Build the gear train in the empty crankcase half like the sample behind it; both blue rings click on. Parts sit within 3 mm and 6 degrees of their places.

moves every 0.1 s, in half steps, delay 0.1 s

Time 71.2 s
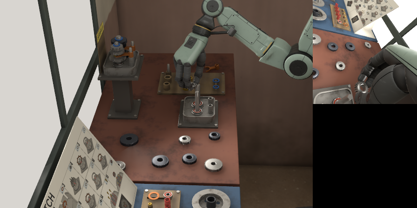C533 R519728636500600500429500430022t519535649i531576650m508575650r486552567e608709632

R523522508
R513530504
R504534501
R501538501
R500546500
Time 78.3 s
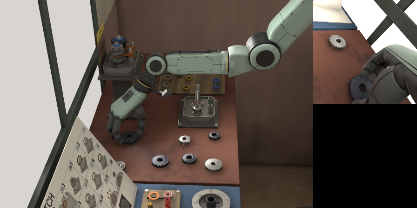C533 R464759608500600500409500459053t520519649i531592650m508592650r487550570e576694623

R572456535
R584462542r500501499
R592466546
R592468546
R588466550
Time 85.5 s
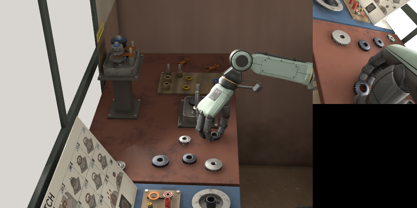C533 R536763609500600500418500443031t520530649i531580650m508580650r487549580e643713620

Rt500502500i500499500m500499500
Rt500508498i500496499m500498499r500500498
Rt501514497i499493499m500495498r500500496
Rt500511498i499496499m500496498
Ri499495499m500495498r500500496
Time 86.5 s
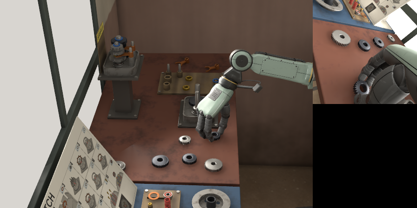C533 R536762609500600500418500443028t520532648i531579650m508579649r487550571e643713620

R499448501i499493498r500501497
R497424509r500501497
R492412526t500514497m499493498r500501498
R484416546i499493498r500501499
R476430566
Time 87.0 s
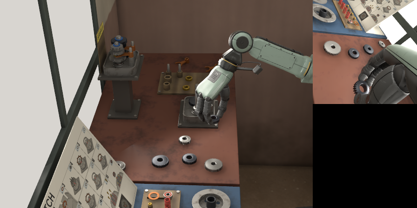C533 R535743614499600500418499443028t520532648i530579650m508578650r486551568e637714620

R472442581
R470450590
R470454590
R471454588
R474456583
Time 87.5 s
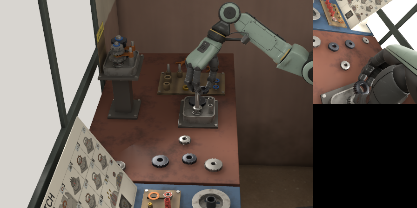C533 R527729637500600499418499443028t520532648i530579650m508578650r486552567e618712628

R478464567
R484474548
R489484529
R496492510
hold
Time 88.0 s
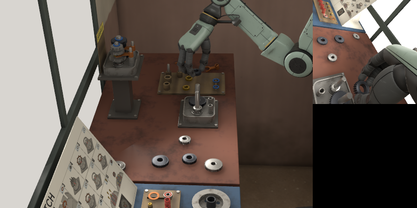C533 R523723649500600499418500443028t520532648i530579650m508578650r486552567e610709635

hold
R500500500
R503510500
R506524500
R507536498
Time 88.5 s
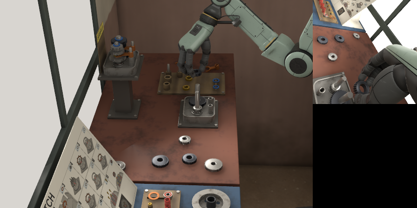C533 R524724649500600500418500443028t520532648i530579650m508578650r486552567e610709635

R507544498
R506544500
R503536500
R500534500
R500542500
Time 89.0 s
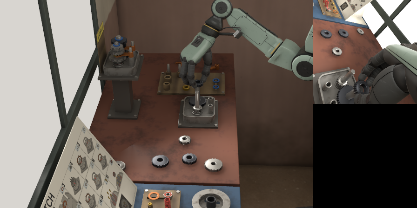C533 R525735649500600500418500443028t520532648i530579650m508578650r486552567e616711632

R501550499
R501552499
R500544500
R500532500
R500520500t500507499i500496499m500496499
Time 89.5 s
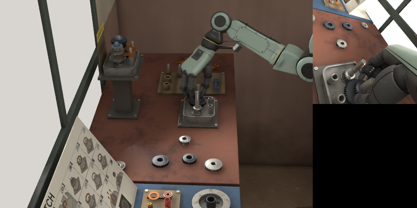C533 R525748649500600500418500443028t520532648i530579650m508578650r486552567e619712630

R500510500t499500500i500499500m500499500
Rt500499500i500501500m500501500
hold
Ri500501500m500501500
Rt500499500i500502500m500501500
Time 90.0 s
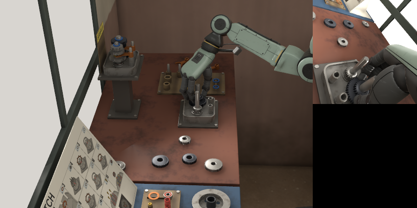C533 R525750649500600500418500443032t519530649i531580650m508580650r486552567e620712630

Rt500498500i500503500m500502500
R500490500
R500470500t500499500m500502500r500499502
R500446500t500501500r500499506
R500422500r500499506
R500404497r500499507
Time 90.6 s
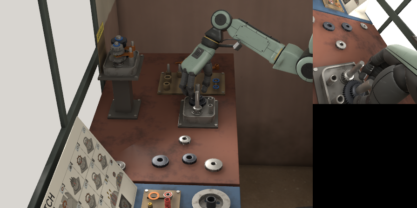C533 R525743649500600500418500443036t519528649i531583650m508582650r487551570e619712630

R500398494r500499506
R502422472t500497500i500503500m501504500r500499505
R506466436t500493500i500507500m501507500r500499503
R508508411t500490500i500509500m500510500
R509534404t500489500i500510500m500510500
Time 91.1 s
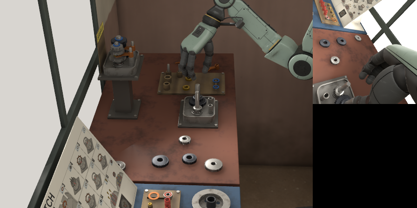C533 R525723642500600500418500443041t519526649i531586650m508586650r487549579e613711631

R509546404t500491500i500509500m500508500
R509550406m500505500
R509550409i500502500
R509550406
R508550405
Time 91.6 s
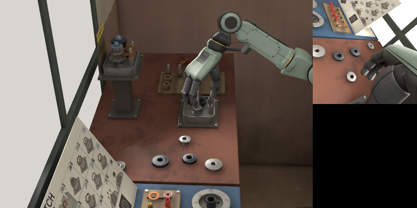C533 R528734616501600500418501443065t519514649i531598650m508598650r487548580e626713622

R509550406
R509550406
R509550406
R509550409
R508548414
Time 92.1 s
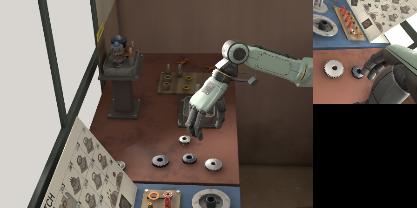C533 R530749588501600501418501443065t519514649i531598650m508598650r487548580e634714620

R507538426
R504526446
R502516469
hold
R501502499
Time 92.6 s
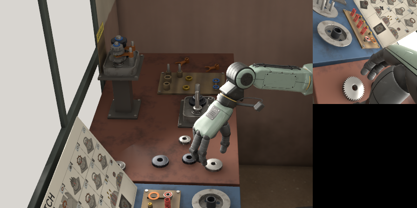C533 R532757573500600500418500443065t519514649i531598650m508598650r487548580e634714620

hold
hold
R500512494
R503526489
R503528491
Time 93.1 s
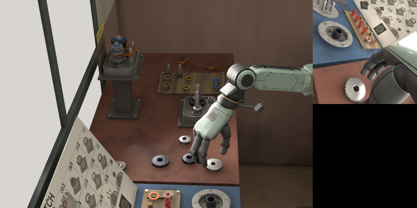C533 R532759572500600500418500443065t519514649i531598650m508598650r487548580e635714620

R500524497
R500514500
hold
hold
Rt500503500i500498500m500498500
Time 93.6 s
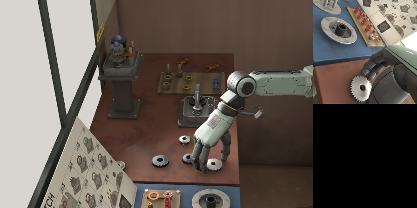C533 R532763571500600500418500443065t519514649i531598650m508598650r487548580e635714620

Rt500506500i500495500m500495500
Ri500495500
Rt500505500i500495500m500495500
Rt500504500i500494500m500495500
Rt500504500i500494500m500495500
Rt500504500i500494500m500495500
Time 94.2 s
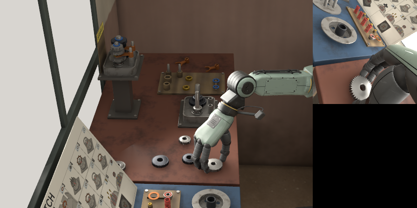C533 R532763571500600500418500443052t519519649i531591650m508590650r487548580e635714620

Rt500504500i500500499m500495500
Rt500500499m500495500
Rt500506499i499496499m500498499r500500499
Rt501512498i499492499m500496498r500500497
Rt501517498i499491499m500494498r500500496
Rr500500496
Rr500500497
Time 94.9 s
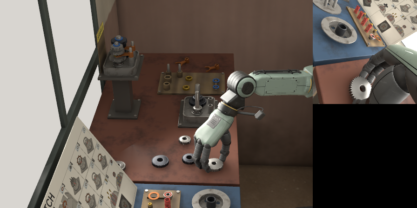C533 R532763571500600500418500443047t519521648i531587650m508586649r487548576e635714620

Ri499492499r500500497
Rr500500497
Rr500501497
R499498499r500501497
R497482503
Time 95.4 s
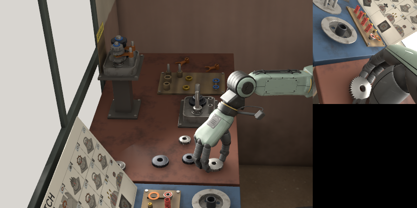C533 R532763571500600500418500443047t519521649i531587650m508586649r487549572e635714620

R496466513m500494498r500501497
R488456541
R482452571
R478452587r500502499
R477454591
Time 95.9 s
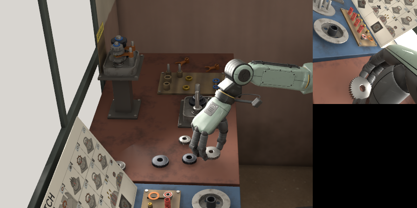C533 R530754580500600500418500443046t519522649i531587650m508587650r487550568e634714620

R477456594
R477456594
R477456594
R477454594
R475454595
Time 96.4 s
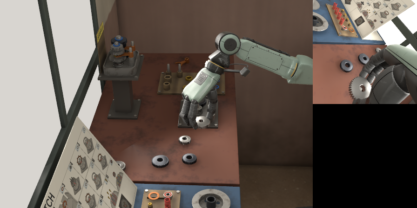C533 R524742605500600499418499443046t519522649i531587650m508587649r487552567e627713621

R477456594
R477458588
R479460580
R485468563
R491480541
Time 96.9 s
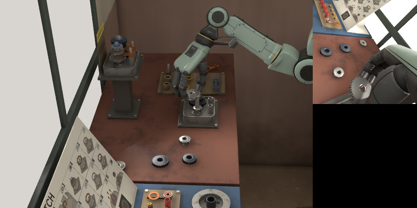C533 R518731629500600499418499443046t519522649i531587650m508587649r487552567e614711628

R495490520
hold
hold
hold
R520504505
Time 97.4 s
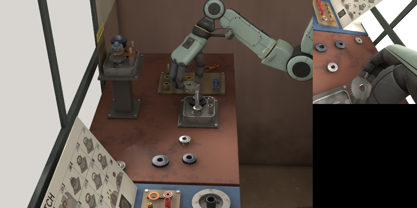C533 R516728635500600500418500443046t519522649i531587650m508587649r487552567e610710630

R537512513
R536522512
R521530507
R509538503
R503546500501500499500
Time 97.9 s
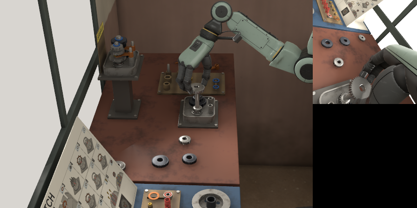C533 R523733637500600500418500443046t519522649i531587650m508587649r487552567e617712629

R500554500
R500558500
R503548500
R500534500t501512498i499493499m500495499
R500518500t500504500i500498500m500498500
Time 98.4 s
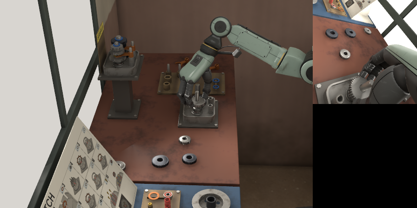C533 R523748637501600500418501443046t519522649i531587650m508587649r487552567e622712627

R500506500t500499500i500501500m500501500
hold
Ri500501500m500501500
Rt500499500i500501500m500501500
Rt500497500i500503500m500503500
R501498499
R501484499t500499500i500503500m500503500r500499503
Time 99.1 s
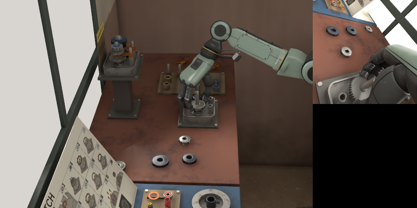C533 R523749637500600500418500443052t519519649i531590650m508589650r487552567e622713626

R500468500t500501500i500501500r500498506
R500450500t500502500r500499506
R500440500r500499507
R499448501r500499506
R499464501r500498505
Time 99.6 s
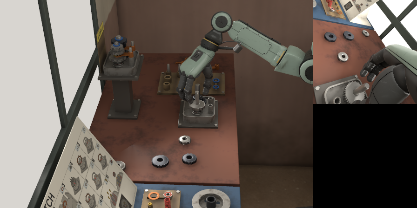C533 R523739637500600500418500443055t519519649i531593650m508592650r487550574e620712627

R500482500
hold
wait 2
Rt500499500i499502500m500499500
Rt500493501i497510501m499488494
Rt500481501i494521501m498470476
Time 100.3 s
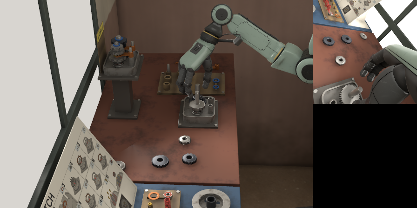C533 R523735637500600500418500443055t519519649i531593650m508592650r487548579e618712628

Rt500473500i491526499m499464453
Rt501476497i493520497m501478456
Ri495510497m501491472
Rt500495499m501499487
Rm500499493
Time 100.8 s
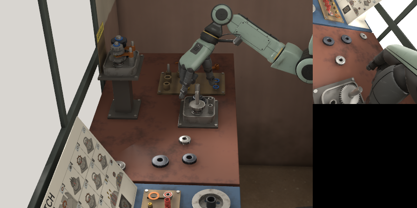C533 R523735637500600500418500443080t520488648i520621650m508553596r487548579e618712628

Rm500500496
hold
Rt500506501i500499500m500500499
R500502506500506500500t500510501i500496500
R500504517500514500500t500512501i500493500
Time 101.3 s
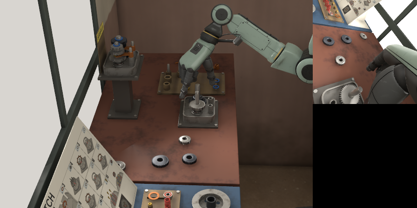C533 R523735638500600500417500445072t520493648i520616651m508553590r487548579e618712628

R501506528500524500500t500511500i500494499
R501510537501530501500t500510500
R501512540501534501500t500510500i500495499
R500510541501536501500t500509497i500492500
R500510541501536501500t500510490i499490495
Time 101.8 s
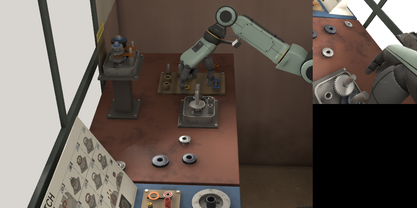C533 R523737647500600500404500470050t520510648i520606650m508553590r487548579e622713627

R501512542501538501500t502511484i500490490
R501512542501538501500i501491485
R501512542501536501500t502506490i503492486
R501514542501536501500t501506495i502492491
R500512541501536501500t500508496i499500503m500500499
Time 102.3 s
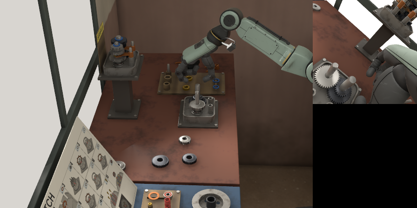C533 R523740658499600500400499502029t522523630i522590632m508553590r487548579e626713626

R500512541501536501500t499498499i499502500m501500500
R501512542500536500500t500499500i501498498m500499500
R501512542500538500500t500500501i501498496m500500501
R500510541503538500500i501497498
R500510541503536500500t500501500i500498499m500501500
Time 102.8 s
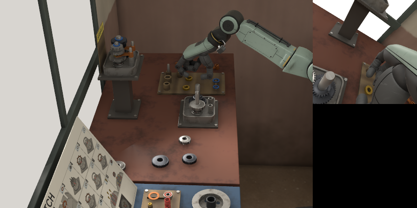C533 R524744671499600501408499540025t522526629i522587631m508552590r487548579e627713625

R500512541501536501500t501503499i501495499m500500497r500500498
R498512542501536501500t500500499i500499500m500500499r500500501
R498512542503536500500r500500501
R501512542503536500500t500499500m500500501
R502512541501536501500m500500501
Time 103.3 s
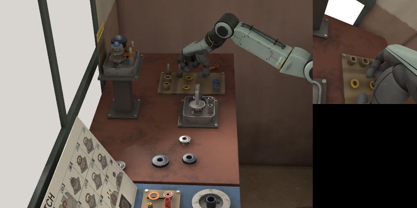C533 R524747683499600502427498569023t522527628i523585630m508553589r487548580e624713627

R500510541500538500500
R500510541501538499500
R500512541503536500500
R500512541501536501500
R501512540500534500500
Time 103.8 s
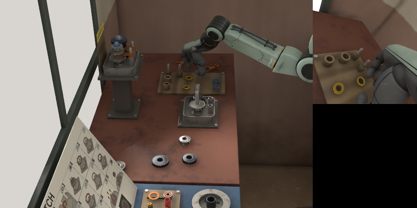C533 R524750693499600502453497588023t522527628i522585630m508553590r487548580e618712629

R500510538501532499500
R499508530503526500500
R500504520501518501500
R502502510500508500500
hold
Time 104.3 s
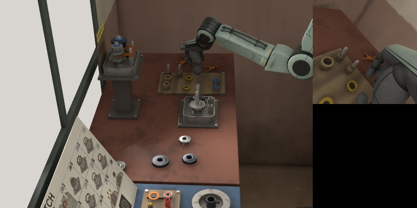C533 R524752701499600503475497597023t522527628i522585630m508553590r487548580e612710633

hold
Rt500501500i500499500
hold
Rt500504499i500496499m500500498r500500498
Rt500500501i500500501m500499500r499500500
R500502500t500503500i500497500m500500499r500500499
R497518503t500500501i500501501m500500501r500500501
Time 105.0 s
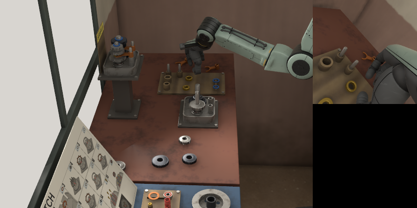C533 R524753701499600503475497597019t522529629i523583630m508552589r486548579e612710633

R496536507
R495542509t500499500i500501500
R496538507
R499522504
R501508501
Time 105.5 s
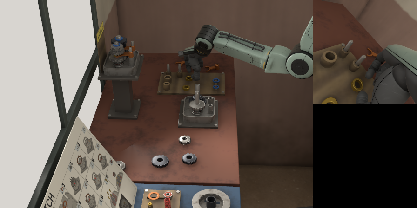C533 R523762703499600503475497597020t522529629i523583630m508552589r486548580e611710634

hold
hold
R490508502
R482516502
R484520502
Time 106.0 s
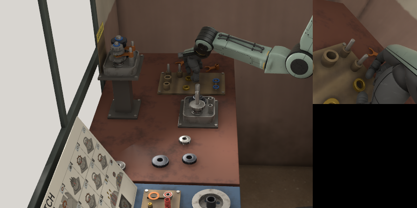C533 R521763703499600503475497597020t522529629i523583630m508552589r486548580e611710634

R493520502
hold
R500502500
Rt500502500i500499500
Rt500505500i501495500
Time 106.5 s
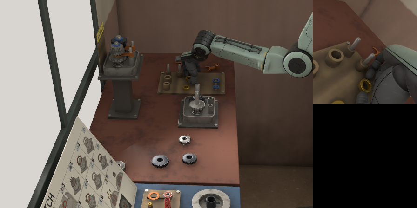C533 R520766703499600503475497597019t522529628i523583630m508552589r486548580e609709634

hold
Ri500495500
Ri500496500
Rt500497500i499500500
Rt500500499i500498499m500500499r500500499
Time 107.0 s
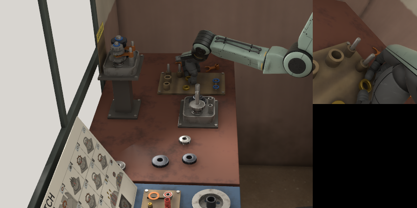C533 R520766703499600503475497597013t522533628i523577630m508552589r486548580e609709634

Rt500502499i500497499m500500496r500500496
hold
Rt500503499i500496499m500500496r500500496
Rm500500496r500500497
Ri501495499m500500496r500500497
